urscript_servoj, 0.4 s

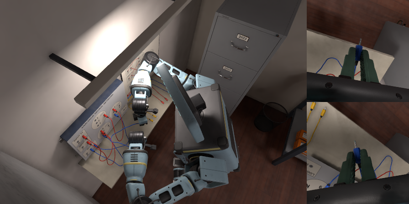R joints 138 23 -93 114 -69 88 69, 385 -52 271, -3 -1 -100, -35 94 0, 11. L joints 134 37 -93 123 -74 90 63, 383 127 241, -3 2 -100, 38 92 1, 11. Torso joints 399. Base. Camera 291 481 1346, 3 -54 -84, -100 -7 1
servoj([2.4144, 0.4083, -1.6179, 1.9901, -1.1957, 1.5365, 1.2052]) # right
rq_move(228) # right
servoj([2.3336, 0.6432, -1.6237, 2.1500, -1.2866, 1.5695, 1.1040]) # left
rq_move(229) # left
set_torso([0.399])
set_base([0.000, 0.000, 0.0000])

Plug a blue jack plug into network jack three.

rq_move(254) # right
rq_move(254) # left
